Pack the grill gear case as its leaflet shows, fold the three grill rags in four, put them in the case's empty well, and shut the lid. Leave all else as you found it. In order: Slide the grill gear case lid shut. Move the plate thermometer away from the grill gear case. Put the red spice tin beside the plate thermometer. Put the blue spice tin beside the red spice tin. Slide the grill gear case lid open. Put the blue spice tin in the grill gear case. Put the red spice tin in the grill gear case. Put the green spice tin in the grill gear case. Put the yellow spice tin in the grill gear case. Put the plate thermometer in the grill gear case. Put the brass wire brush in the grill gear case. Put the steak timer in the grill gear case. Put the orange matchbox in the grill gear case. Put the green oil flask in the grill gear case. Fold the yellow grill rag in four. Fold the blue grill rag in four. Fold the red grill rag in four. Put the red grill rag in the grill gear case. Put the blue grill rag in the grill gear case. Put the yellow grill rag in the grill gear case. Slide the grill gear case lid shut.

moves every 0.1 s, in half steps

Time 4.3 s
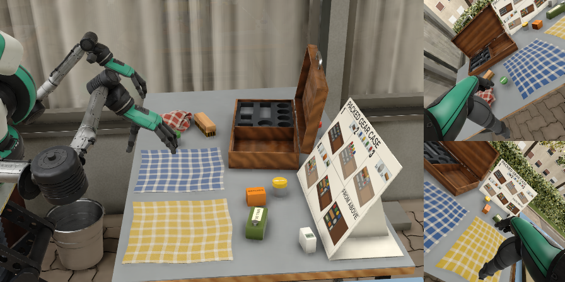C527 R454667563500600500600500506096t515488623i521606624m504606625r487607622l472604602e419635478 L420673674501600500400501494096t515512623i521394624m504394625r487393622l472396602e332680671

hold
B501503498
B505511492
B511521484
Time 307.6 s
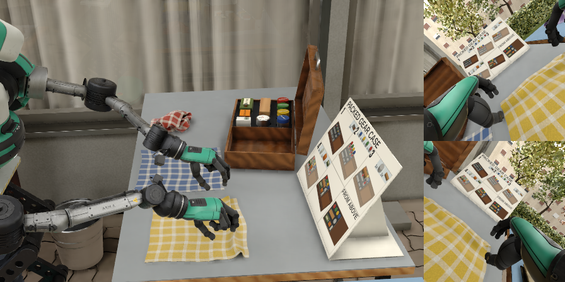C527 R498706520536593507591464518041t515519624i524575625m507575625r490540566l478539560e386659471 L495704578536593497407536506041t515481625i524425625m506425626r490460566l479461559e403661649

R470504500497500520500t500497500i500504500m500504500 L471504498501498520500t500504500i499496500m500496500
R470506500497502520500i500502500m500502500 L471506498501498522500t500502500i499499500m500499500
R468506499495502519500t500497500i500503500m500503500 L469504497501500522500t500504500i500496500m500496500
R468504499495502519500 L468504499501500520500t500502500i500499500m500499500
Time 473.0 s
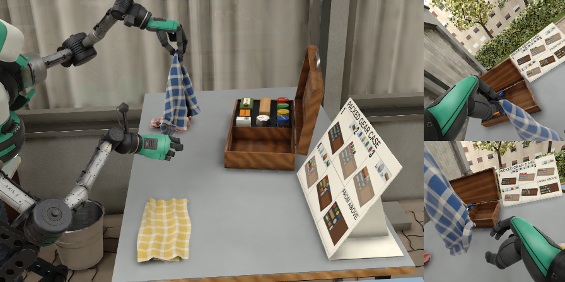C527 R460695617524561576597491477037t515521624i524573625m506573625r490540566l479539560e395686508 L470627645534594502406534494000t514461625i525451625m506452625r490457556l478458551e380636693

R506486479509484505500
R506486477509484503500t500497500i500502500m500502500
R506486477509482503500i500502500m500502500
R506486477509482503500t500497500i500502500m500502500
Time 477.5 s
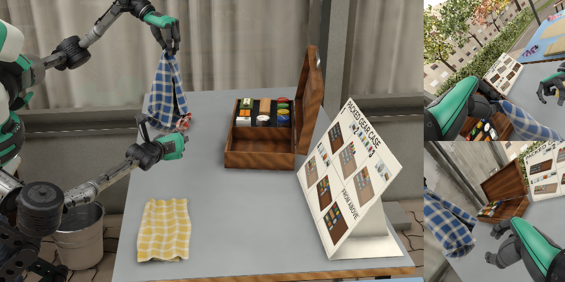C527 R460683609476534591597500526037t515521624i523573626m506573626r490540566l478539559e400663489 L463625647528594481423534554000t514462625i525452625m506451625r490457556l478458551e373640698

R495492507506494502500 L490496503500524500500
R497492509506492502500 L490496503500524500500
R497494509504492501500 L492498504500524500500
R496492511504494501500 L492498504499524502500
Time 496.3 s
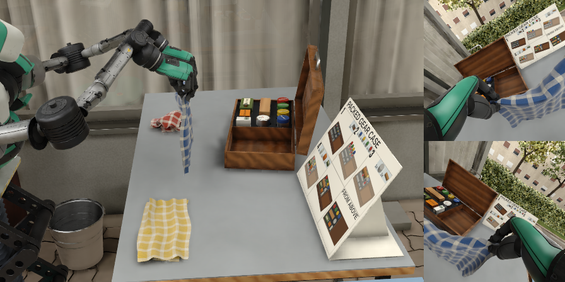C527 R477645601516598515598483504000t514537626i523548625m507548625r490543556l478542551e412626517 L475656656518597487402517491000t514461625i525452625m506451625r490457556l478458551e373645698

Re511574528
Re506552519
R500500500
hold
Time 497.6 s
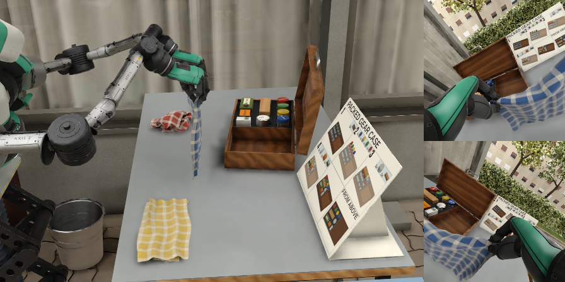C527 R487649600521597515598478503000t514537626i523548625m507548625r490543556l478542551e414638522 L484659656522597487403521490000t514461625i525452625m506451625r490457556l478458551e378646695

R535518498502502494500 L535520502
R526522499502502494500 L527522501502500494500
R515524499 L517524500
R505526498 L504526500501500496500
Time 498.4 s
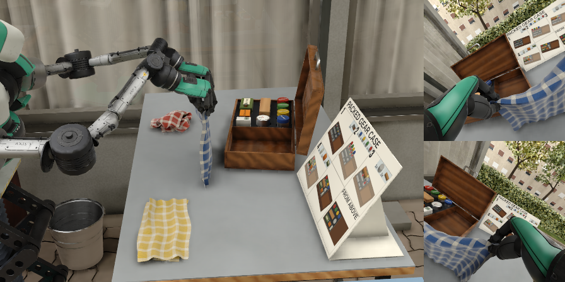C527 R491658600525595516597474502000t514537626i523548625m507548625r490543556l478542551e414644521 L489669656526596489404525491000t514461625i525452625m506451625r490457556l478458551e377651694

R477516498 L477516500
R475516499 L475514497
R473512499e497502484 L473512499
R473510499 L473512499
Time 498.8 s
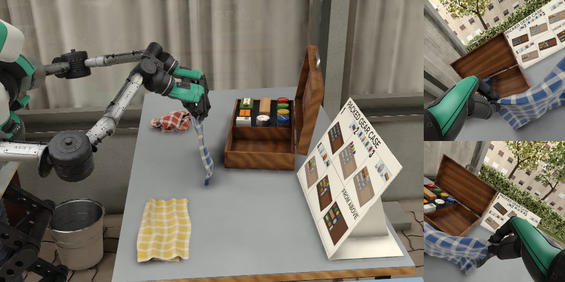C527 R486661600525595516597474502000t514537626i523548625m507548625r490543556l478542551e413646518 L484672656526596489404525491000t514461625i525452625m506451625r490457556l478458551e373651697

R473510499 L472510500
R473512499 L473510499
R475510497 L475508499
R479506499 L477506498
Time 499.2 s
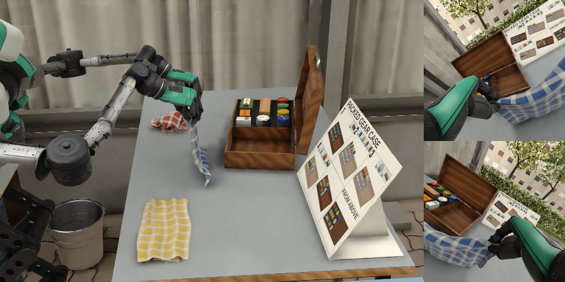C527 R480664599525595516597474502000t514537626i523548625m507548625r490543556l478542551e413648515 L478674656527596489404526491000t514461625i525452625m506451625r490457556l478458551e368651700

R487504500 L485504499
hold
L500500500
hold
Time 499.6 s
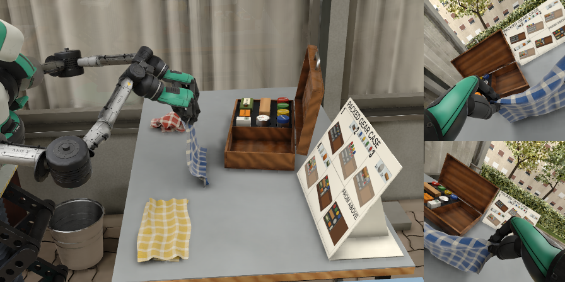C527 R479664599525596516597474502000t514537626i523548625m507548625r490543556l478542551e413648514 L476675656526596489404525491000t514461625i525452625m506451625r490457556l478458551e367651700

hold
R498498499
hold
hold
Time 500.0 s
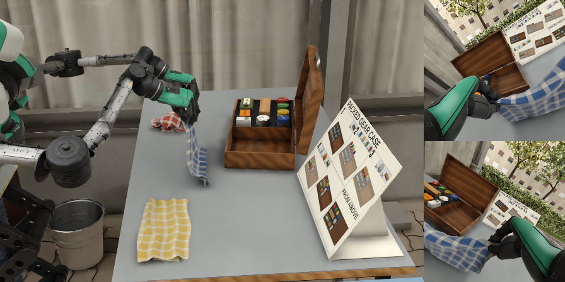C527 R479664599525596516597474502000t514537626i523548625m507548625r490543556l478542551e413648514 L477675656526596488404525491000t514461625i525452625m506451625r490457556l478458551e367651700

R490500498 L489500500
R480502497 L479500499
R474502497 L473502499498498499500
R471502498 L473502499
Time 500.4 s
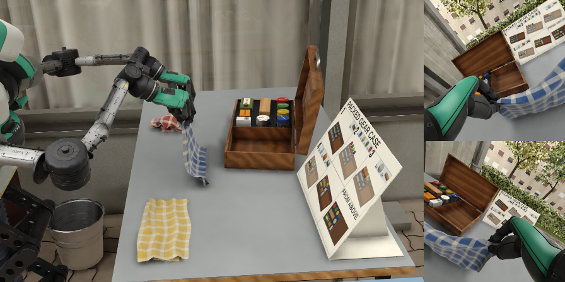C527 R475665599525595516597474502000t514537626i523548625m507548625r490543556l478542551e412649513 L473675655527596488404526490000t514461625i525452625m506451625r490457556l478458551e364650702

R470506500 L472506500
R473508499497500501500 L472508500
R474512497 L475512499
R475512497 L475514499
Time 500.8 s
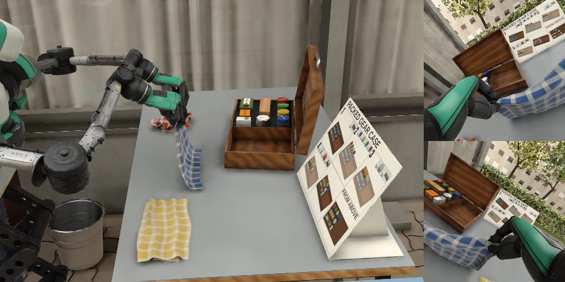C527 R469667599525596515597474502000t514537626i523548625m507548625r490543556l478542551e412650511 L467677655527596488404526490000t514461625i525452625m506451625r490457556l478458551e359650704

R475516499 L475516497
R477516500 L477516498
R479516499e497504490 L479516499
R481514499e499502491 L481514499
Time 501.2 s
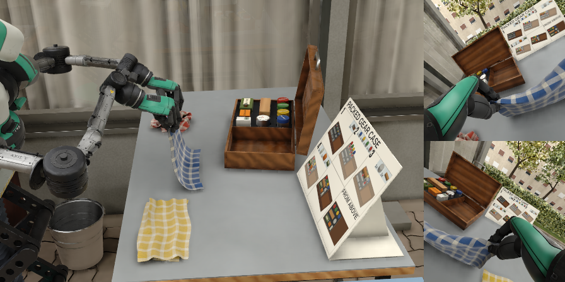C527 R465670598525596515597474502000t514537626i523548625m507548625r490543556l478542551e411652510 L463680655527596488404526490000t514461625i525452625m506451625r490457556l478458551e355649705

R490510498
R496504500 L496504499
hold
hold
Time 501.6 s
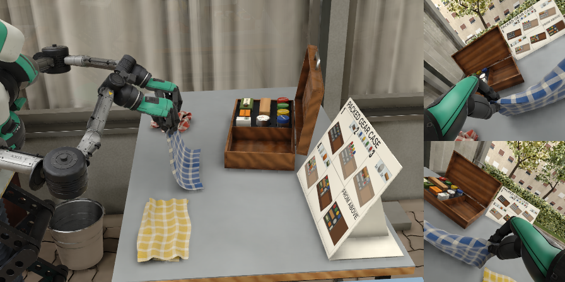C527 R464671598525596515597475502000t514537626i523548625m507548625r490543556l478542551e411652509 L462681655527596488404525490000t514461625i525452625m506451625r490457556l478458551e354649706

hold
hold
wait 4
R498500499 L497500501
R490508498 L489508500
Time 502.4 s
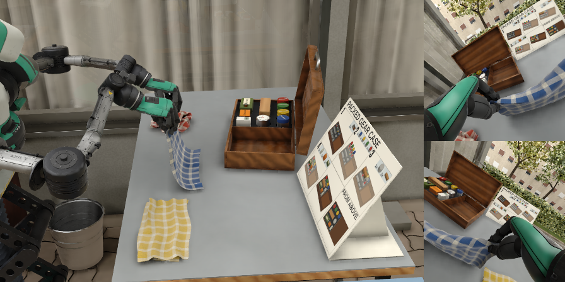C527 R464671598525596515597475502000t514537626i523548625m507548625r490543556l478542551e411652509 L462682655527596488404525490000t514461625i525452625m506451625r490457556l478458551e354649706

R482516498 L481516499
R477520498 L477520498
R477522500 L475520499
R475524499 L475522499
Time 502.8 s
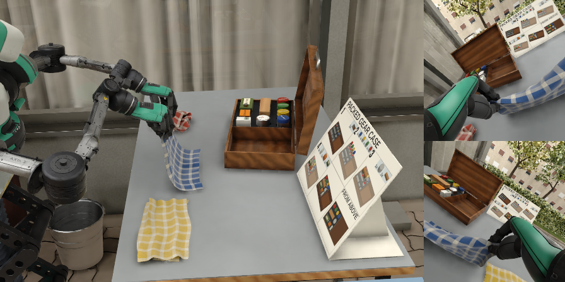C527 R459675598525596515597474503000t514537626i523548625m507548625r490543556l478542551e410655508 L457686655527596488404526490000t514461625i525452625m506451625r490457556l478458551e350648707

R475522499 L475524499
R475522497 L475524497
R475524497 L475524499
R475524499 L475522499
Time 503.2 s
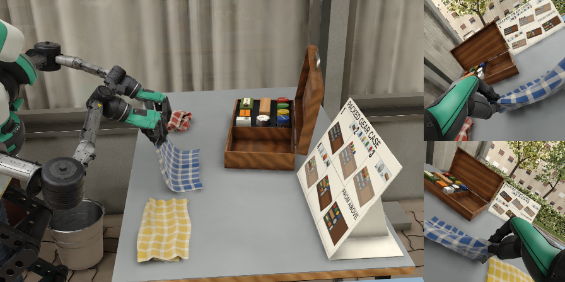C527 R454680598525596515597474502000t514537626i523548625m507548625r490543556l478542551e409658507 L452691655527596488404525490000t514461625i525452625m506451625r490457556l478458551e346646708

R477522500 L475522499
R475522499 L475522497
R475522497e495506492 L475524499
R475524497e495506492 L475522499
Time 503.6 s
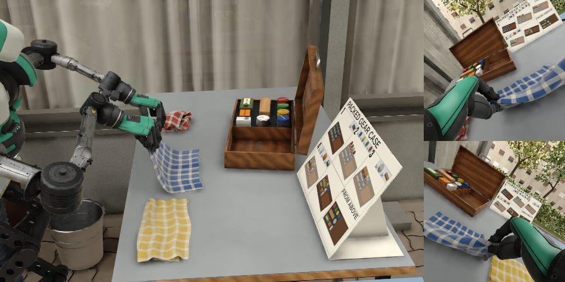C527 R449685598525596515597474503000t514537626i523548625m507548625r490543556l478542551e408660506 L447696654527596488404525490000t514461625i525452625m506451625r490457556l478458551e343645708

R477522498e496508494 L475522499
R477522498 L477520498
R481516499 L482518498500502500500
R489508500 L489510500
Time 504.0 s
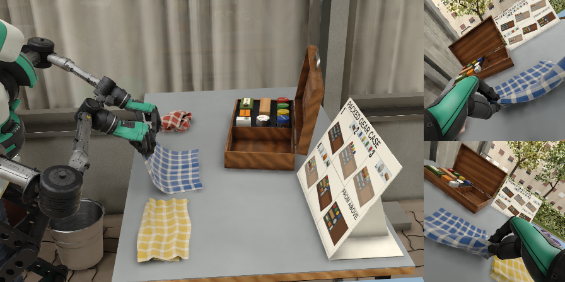C527 R445689597525596515597474503000t514537626i523548625m507548625r490543556l478542551e408662505 L443700654527596488404525490000t514461625i525452625m506451625r490457556l478458551e340643709

hold
R500500500
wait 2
R506502500501500498500 L506502500501498496500
R517506500501500496500 L515504501503498492500
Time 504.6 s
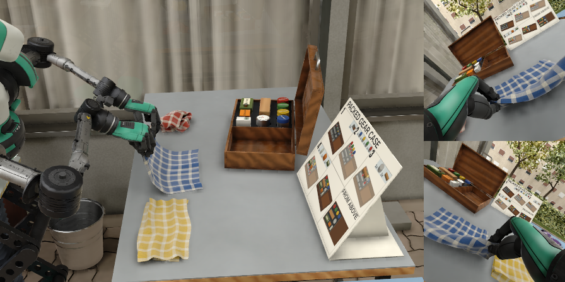C527 R445689597525596515597474503000t514537626i523548625m507548625r490543556l478542551e407662505 L443700654527595488404526490000t514461625i525452625m506451625r490457556l478458551e339643709

R528512500501500496500 L520508503502498490500
R533514502501500496500 L522508504500498489500
R535514502502500494500 L522508504500498489500
R535514502501500492500 L521508501502498488500
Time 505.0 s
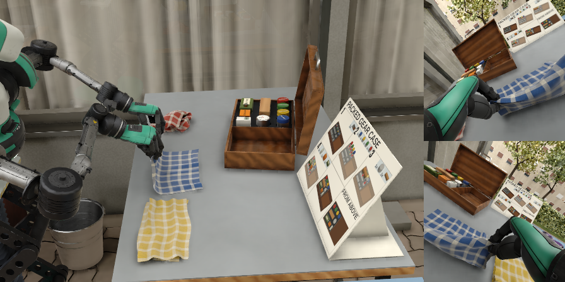C527 R452692598528595516596471502000t514537626i523548625m507548625r490543556l478542551e407663505 L448701655534593489406533489000t514461625i525452625m506451625r490457556l478458551e342645708

R536514500 L521508501502498488500
R536516500500502494500e501498503 L521508501502498488500
R533516502502502494500 L520508503500498489500t503483494
R532516501502500494500 L520508503500498489500
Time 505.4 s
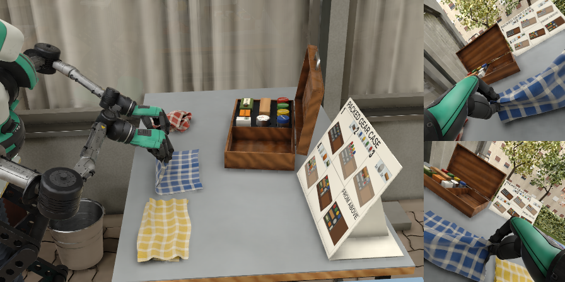C527 R459695598532593516594467501000t514537626i523548625m507548625r490543556l478542551e407663505 L452703655542590491409541488000t514461625i525452625m506451625r490457556l478458551e344649708

R527516501502500494500 L518508502502498490500
R527516501 L516506502502498490500
R525516501500500496500 L516506502502500490500
R525516501500500496500 L516506502500500489500
